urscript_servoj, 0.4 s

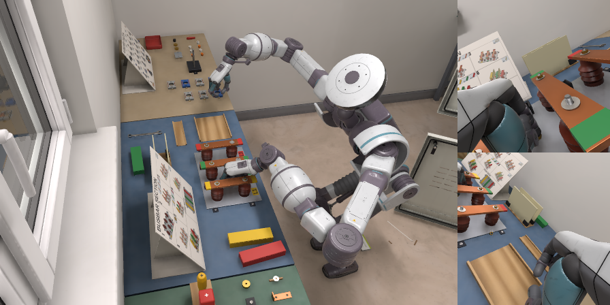R joints 151 82 -91 114 97 -72 8, 660 -417 161, 0 0 -100, 91 42 0, 7, tips 24 39 133, 26 78 136, 8 54 93. L joints 121 51 -81 131 40 -75 80, 716 74 27, 25 -16 -95, -96 8 -27, 0, tips 30 -54 100, 26 -59 153, 8 -55 93. Torso joints 248. Base. Camera 988 1241 1262, -17 -73 -66, -98 21 2
servoj([2.6386, 1.4389, -1.5920, 1.9812, 1.6869, -1.2604, 0.1427]) # right
rq_move(241) # right
set_thumb([0.024, 0.039, 0.133]) # right
set_index([0.026, 0.078, 0.136]) # right
set_middle([0.008, 0.054, 0.093]) # right
servoj([2.1082, 0.8954, -1.4086, 2.2780, 0.6973, -1.3104, 1.4010]) # left
rq_move(255) # left
set_thumb([0.030, -0.054, 0.100]) # left
set_index([0.026, -0.059, 0.153]) # left
set_middle([0.008, -0.055, 0.093]) # left
set_torso([0.248])
set_base([0.000, 0.000, 0.0000])

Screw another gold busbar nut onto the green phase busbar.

servoj([2.1091, 0.8941, -1.4061, 2.2786, 0.6992, -1.3132, 1.4005]) # left
set_thumb([0.030, -0.055, 0.100]) # left
set_index([0.025, -0.062, 0.153]) # left
set_base([0.000, 0.000, 0.0003])
